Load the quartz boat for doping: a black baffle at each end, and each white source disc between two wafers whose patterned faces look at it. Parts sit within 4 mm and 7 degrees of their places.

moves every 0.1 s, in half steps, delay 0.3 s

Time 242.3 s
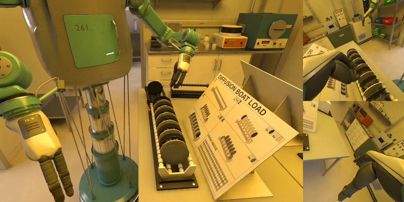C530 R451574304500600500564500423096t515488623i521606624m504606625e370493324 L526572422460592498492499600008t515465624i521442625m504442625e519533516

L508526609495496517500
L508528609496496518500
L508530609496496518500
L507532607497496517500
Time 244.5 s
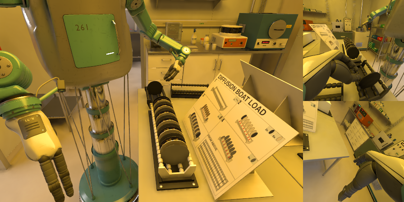C530 R451574304500600500564500423096t515488623i521606624m504606625e370493324 L523594487431571484483506598008t515465624i521442625m504442625e495530533

L475526497
L482520499
L486514500
L492508500
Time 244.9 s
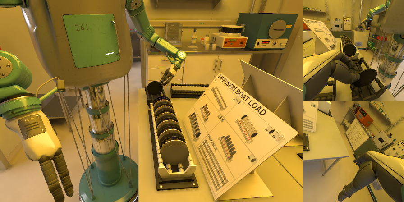C530 R451574304500600500564500423096t515488623i521606624m504606625e370493324 L516601486431571484483506598008t515465624i521442625m504442625e491532532

hold
hold
hold
Lt500495500i500504500m501505500
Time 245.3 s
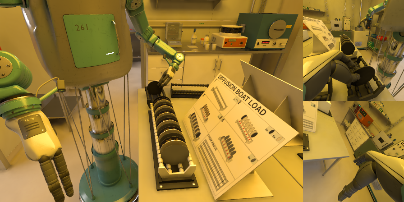C530 R451574304500600500564500423096t515488623i521606624m504606625e370493324 L514603486431571484483506598008t515465624i521442625m504442625e489533532

hold
Lt500495500i500505500m500505500
Lt500496500i500505500m500502500
L499496499t500497499i500501499
L499486499t501493497i499502498m500502498
L500470500t501489496i499504498m500503498
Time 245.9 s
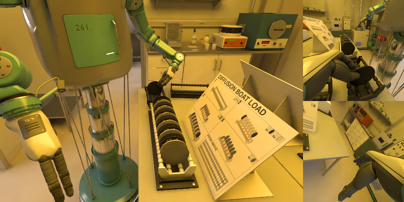C530 R451574304500600500564500423096t515488623i521606624m504606625e370493324 L514603486431571484483506598001t515462625i522446626m504446626e489533532

L500452500t501489496i499506498m500503498
L501434496
L505418483499500499500e492460528
L511416460500500494500m500503499
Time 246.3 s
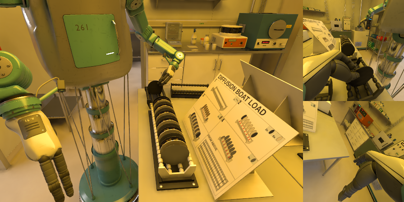C530 R451574304500600500564500423096t515488623i521606624m504606625e370493324 L514598486431571484483506598000t515460624i521446625m504447625e488530535

L516426432501500490500
L520440411501500487500
L522452401500500486500
L522460398498500484500
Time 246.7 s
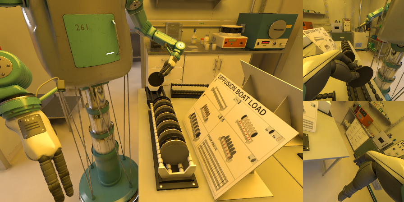C530 R451574304500600500564500423096t515488623i521606624m504606625e370493324 L516581480434574485484506598000t515460624i521446625m504447625e488523539

L521464395500500483500
L519468392500500483500e568504474
L517470391500500483500
L514472391501500482500
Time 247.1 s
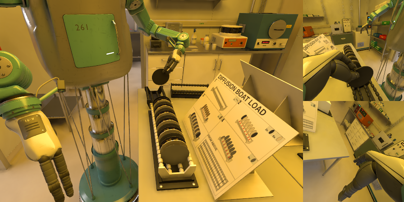C530 R451574304500600500564500423096t515488623i521606624m504606625e370493324 L521571459443581486485507599000t515460624i521446625m504447625e497525536

L513476390501498482500
L512478388500498483500
L509480388498500482500e568514421
L506484388498500482500e553532406
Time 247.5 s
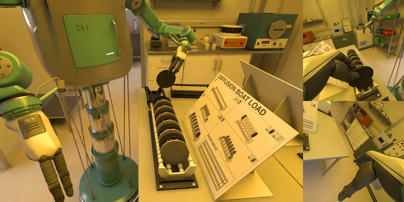C530 R451574304500600500564500423096t515488623i521606624m504606625e370493324 L525565435453588488487507599000t515460624i521446625m504447625e516524526

L504488387500500483500e538546395
L503490385501500482500
L500492385501500482500
L496494384498500482500
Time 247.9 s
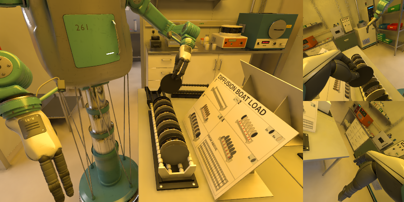C530 R451574304500600500564500423096t515488623i521606624m504606625e370493324 L527561411465593489488508599000t515460624i521446625m504447625e528530507

L493498384498500482500
L492502386501500482500
L489504386501500482500
L486508386501500482500
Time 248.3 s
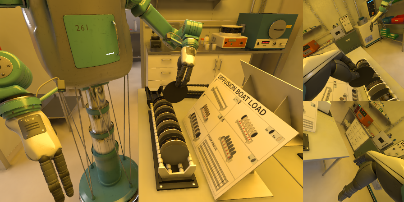C530 R451574304500600500564500423096t515488623i521606624m504606625e370493324 L527560386477597489489509599000t515460624i521446625m504447625e531537481

L485512387501502482500t500491497
L482524393501502482500
L481542397500500483500
L485566421500500486500
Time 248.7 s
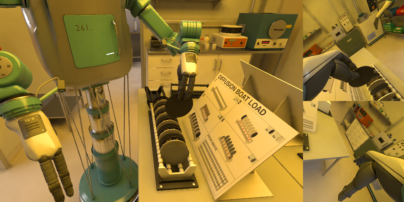C530 R451574304500600500564500423096t515488623i521606624m504606625e370493324 L525561362489599491491508599000t515460624i521446625m504447625e528538456

L491592455
L497600483500500494500
L500588497
L499566501
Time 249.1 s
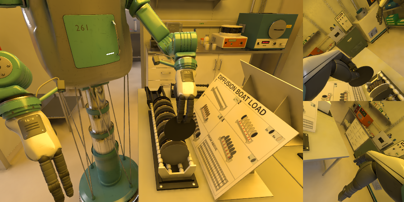C530 R451574304500600500564500423096t515488623i521606624m504606625e370493324 L522572343499600492492508599000t515460624i521446625m504446625e520538442

L499544501
L500524500
hold
hold
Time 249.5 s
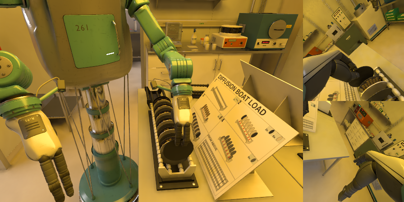C530 R451574304500600500564500423096t515488623i521606624m504606625e370493324 L522588341501600492492508599000t515460624i521446625m504446625e516541441

L500500500
hold
hold
hold
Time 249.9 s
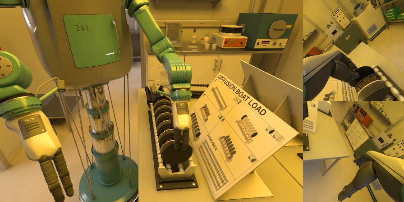C530 R451574304500600500564500423096t515488623i521606624m504606625e370493324 L522590341501600492492508599000t515460624i521446625m504446625e516541441

L499508501500504500500
L496516501500506500500
L496520501500504500500
L497522500501502501500
